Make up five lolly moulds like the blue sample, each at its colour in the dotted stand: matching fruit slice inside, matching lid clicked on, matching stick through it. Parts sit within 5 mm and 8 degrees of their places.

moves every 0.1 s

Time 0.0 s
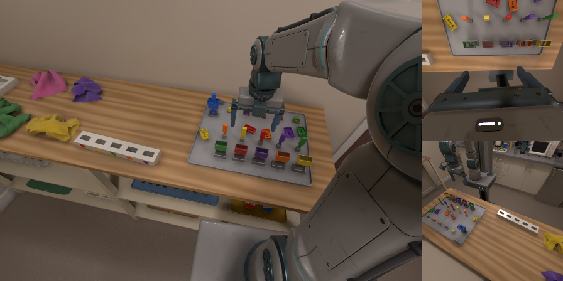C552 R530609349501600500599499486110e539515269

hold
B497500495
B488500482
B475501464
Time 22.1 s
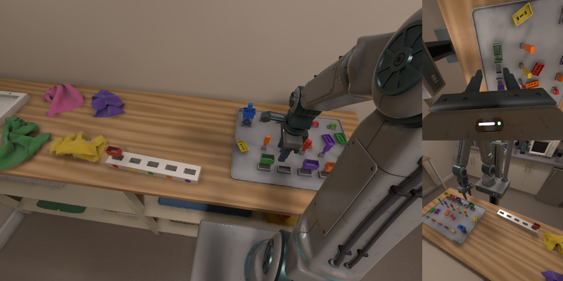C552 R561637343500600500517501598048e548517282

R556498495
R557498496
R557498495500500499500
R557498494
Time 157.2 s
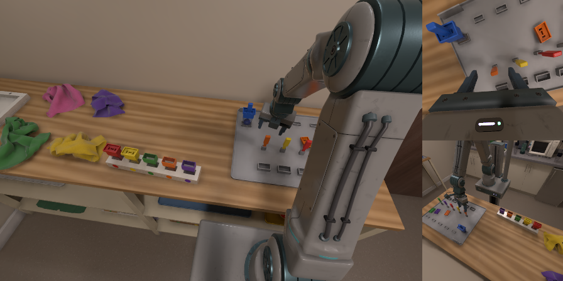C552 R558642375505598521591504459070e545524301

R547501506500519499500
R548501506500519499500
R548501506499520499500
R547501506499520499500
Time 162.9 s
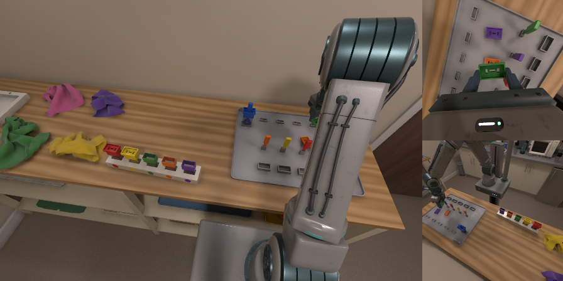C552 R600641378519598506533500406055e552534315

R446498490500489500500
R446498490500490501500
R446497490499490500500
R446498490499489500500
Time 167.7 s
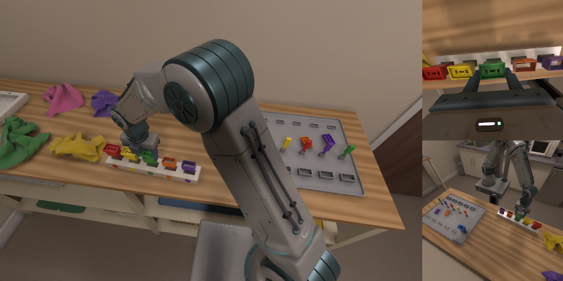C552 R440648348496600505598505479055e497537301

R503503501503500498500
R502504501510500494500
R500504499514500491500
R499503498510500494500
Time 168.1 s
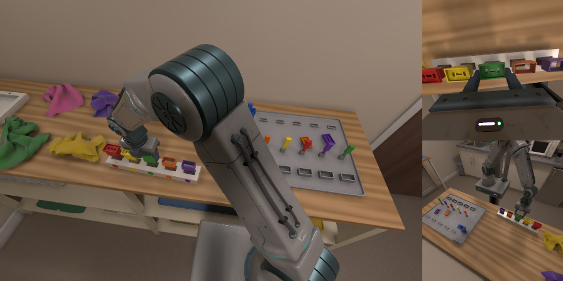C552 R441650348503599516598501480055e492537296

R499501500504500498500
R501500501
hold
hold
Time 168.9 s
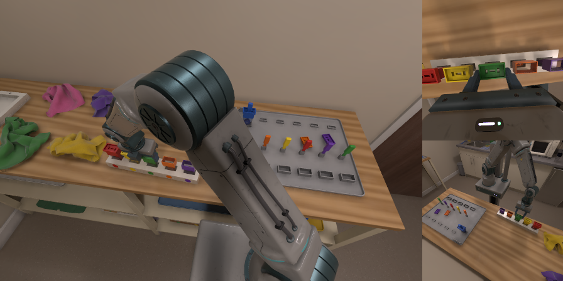C552 R440651348504598520598500480055e490537295

hold
hold
R501507500
R501501500
R501494500
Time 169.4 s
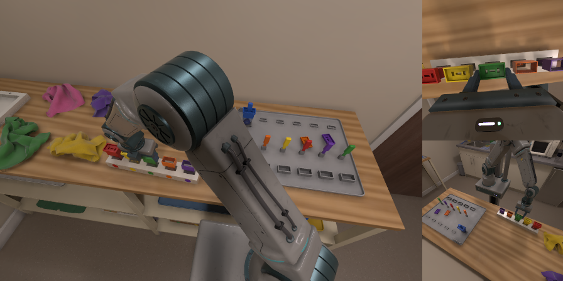C552 R440651348504598520598500480055e490537295

R501493500
R500494499
hold
hold
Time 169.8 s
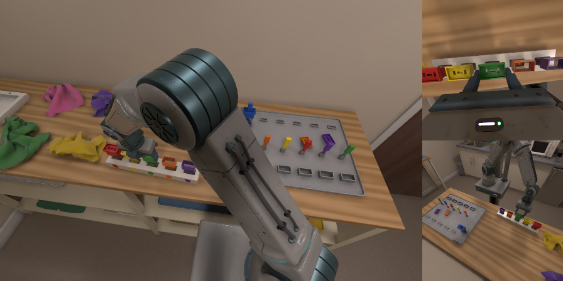C552 R441649348505598520598500480055e491536294

hold
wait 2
R501504500
R501507500500500500510
R500505500500500500509
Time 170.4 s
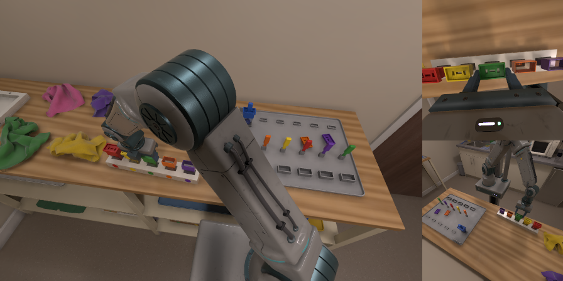C552 R441650348504598520598500480063e491537294

hold
hold
hold
hold
R500493500
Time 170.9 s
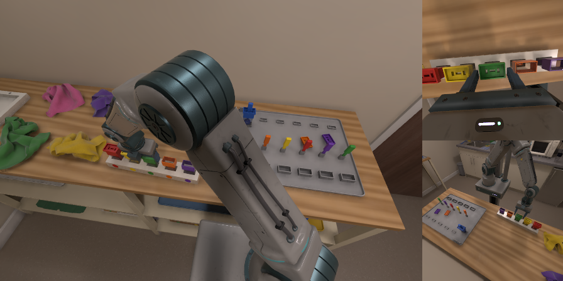C552 R440650348505598520598500480064e490537295

R503485501
R518481504
R534482507499499500492
R546488509
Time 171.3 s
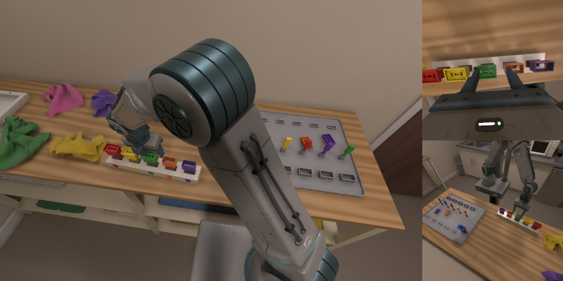C552 R448644349504598519598500480056e497532293

R551494510499498500500
R553497510499497500500
R554498511498497500500
R554500511498497500500
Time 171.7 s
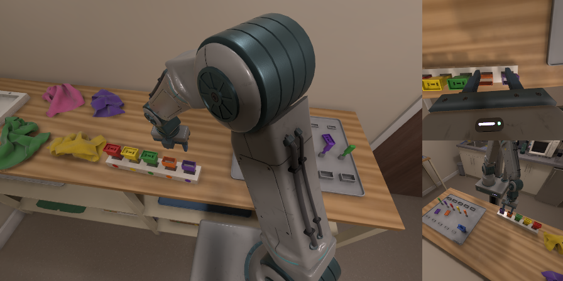C552 R470642354503598518599500484056e510526293

R553501511498497500500
R553500510499498500500
R554500510499497500500
R554500510498497500500
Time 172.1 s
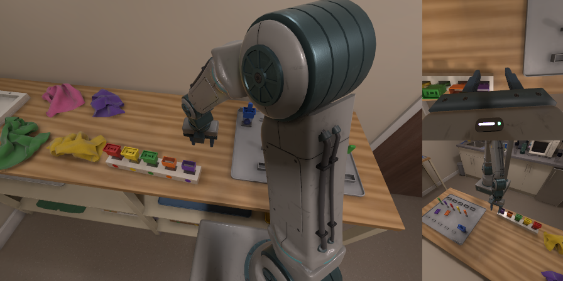C552 R494642358502599516599500489056e521523294

R553501511498497500500
R553501511499497500500
R554501510499497500500
R554500510498497500500
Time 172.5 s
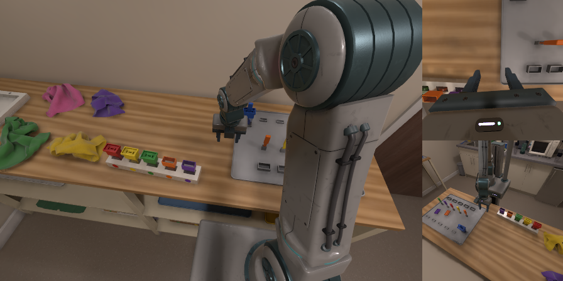C552 R517643363501599514600500493056e532522296

R553500511498497500500
R553501511499497500500
R554501510499497500500
R554501510498497499500
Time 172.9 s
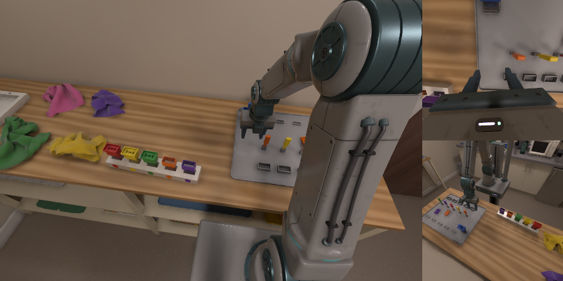C552 R540643367500599511600500498056e542523299

R553500511498498499500
R553501511499497500500
R554501510499497500500
R554501510498497500500
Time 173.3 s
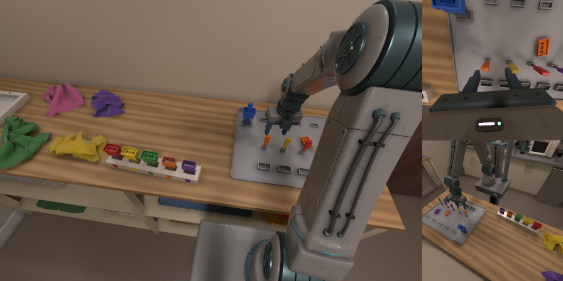C552 R563643372500600509600500502056e552526303

R553501511498497499500
R553503511499497499500
R553506510499497500500
R552511510499498500500
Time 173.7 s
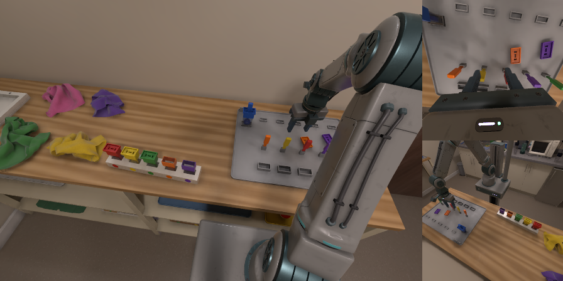C552 R586644376499600506600500507056e563532309

R549517510499498499500
R538526507
R525531504
R512529502500500500500
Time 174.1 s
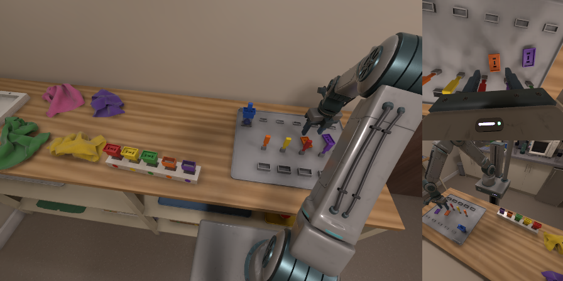C552 R603655379500600505600500509056e573541316

R503523501
R499515500
R499508500
R500503500
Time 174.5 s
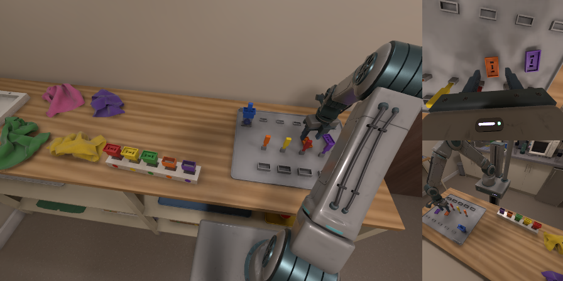C552 R604662380499600505600500509056e575545319

hold
hold
hold
R500505500
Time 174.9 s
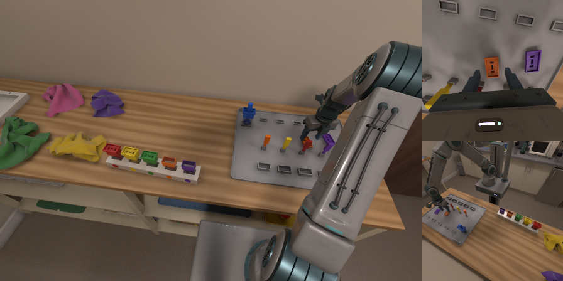C552 R604662380500600505600500509056e575545319

R499510500
R499515501
R500517501
R500514500
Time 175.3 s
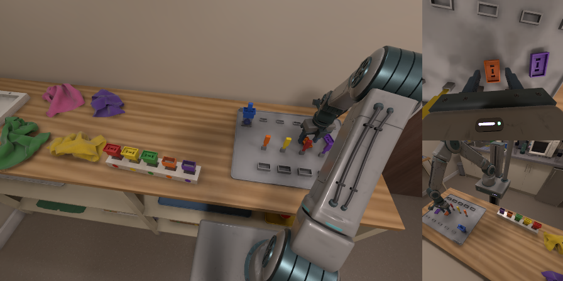C552 R604669380499600505600500509056e576548321

R500509500
hold
R500501500
hold
hold
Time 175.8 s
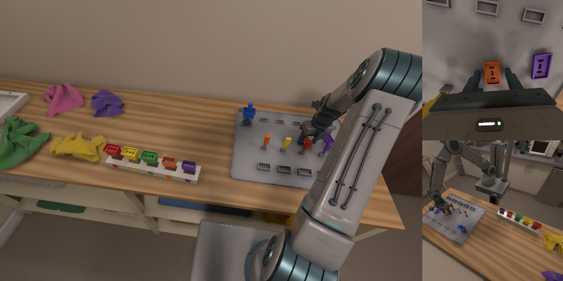C552 R604670380499600505600500509056e577550322

R500500499500500500460
R500500499500500500460
R500500500500500500462
hold
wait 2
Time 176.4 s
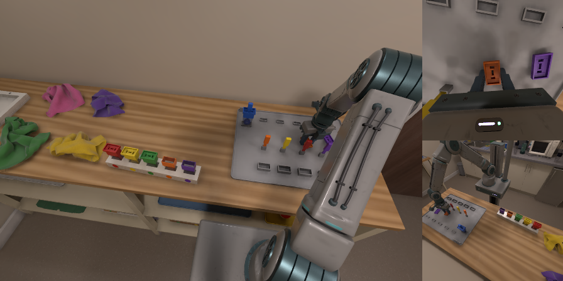C552 R604670380499600505600500509033e577550322

R500493500
R500485500
R498470499500499500500
R494458499500497500500
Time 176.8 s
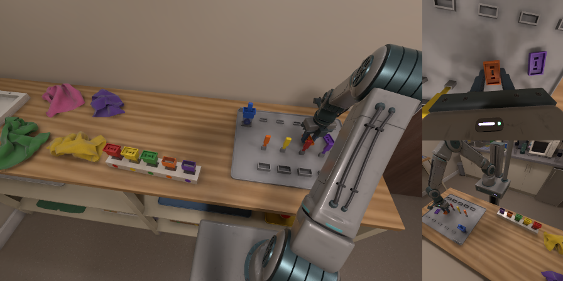C552 R603664380500600505600500510033e575546319

R486451497500493500500
R477452495500490500500
R467458492500488500500
R458466490500486500500
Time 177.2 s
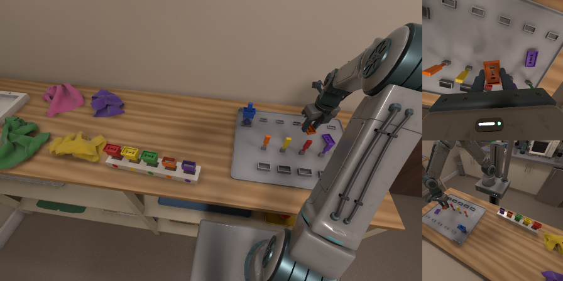C552 R594644378499600505597499523033e568534309

R451477488499486501500
R447485488499486501500
R446493487500486500500
R445497486500486500500
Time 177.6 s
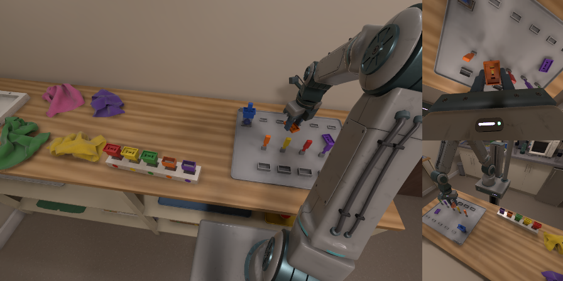C552 R572636372498600505590499543033e558526301

R444498486500486501500
R445498487500486501500
R445498487499486500500
R444499487499486500500
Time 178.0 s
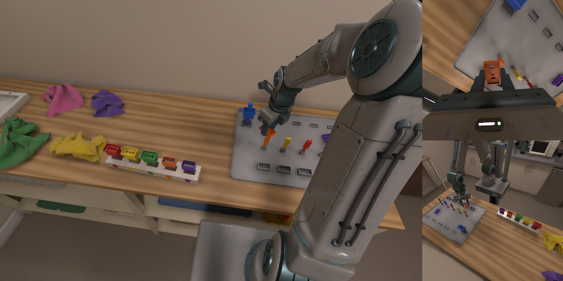C552 R548636366497600504579500561033e550523296

R445499487500486500500
R445499486500486501500
R445498486500486501500
R444498487500486500500
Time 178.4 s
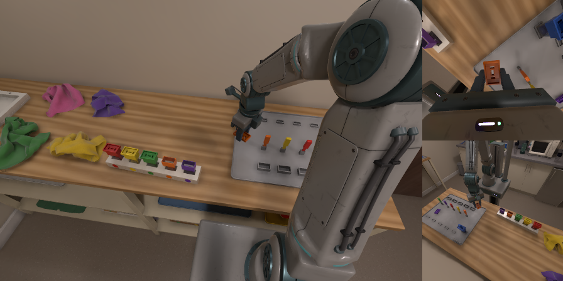C552 R524635361496600503564500577033e543521294

R444499486500486500500
R445499486500486501500
R445499486499486501500
R445499487499486500500
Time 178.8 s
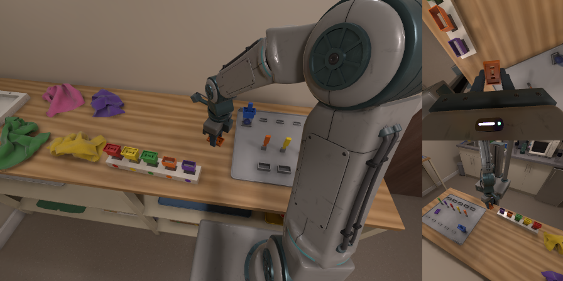C552 R500635355496600502547500588033e536521295

R445499487500486500500
R445500486500487501500
R445501486500488501500
R446504487500489500500
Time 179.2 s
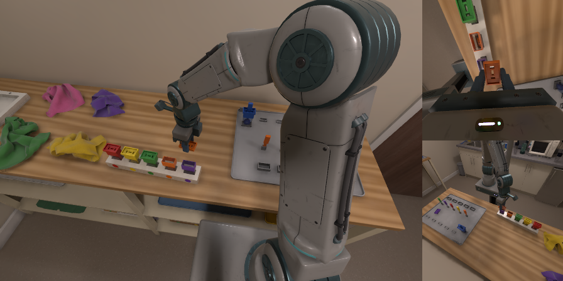C552 R476635349495600501528500596033e528524299

R453509488500492500500
R463514490500496501500
R479517494
R493518498
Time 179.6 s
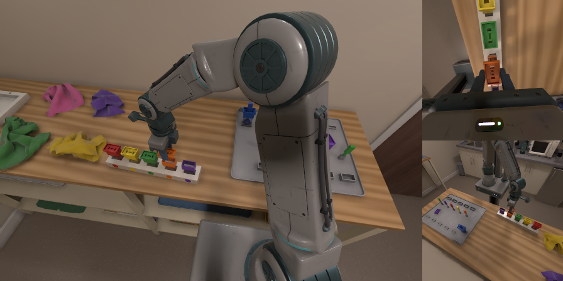C552 R460640345495600501521500598033e520529305

R500513500
R502507500
R501503500
hold
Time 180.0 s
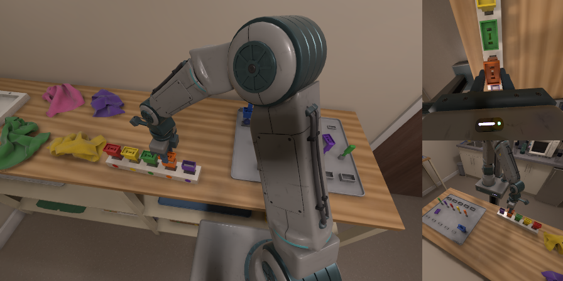C552 R460644345495600501521500598033e518530306

hold
hold
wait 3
R500504502507500500500
R500508502513500501500
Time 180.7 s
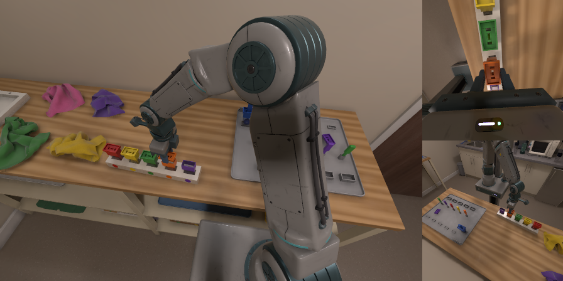C552 R460645345495600505521497598033e517530305

R500509500514499502500
R501508499510499502500
R501505498503500501500
R501502498496501499500
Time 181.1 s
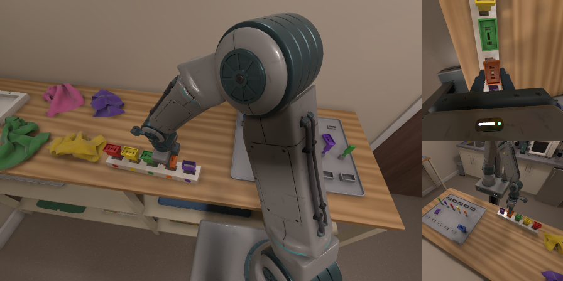C552 R460648345492598518521484596033e514528300

R501503499489500498500
R500504501484500498500
R500503501488500499500
hold
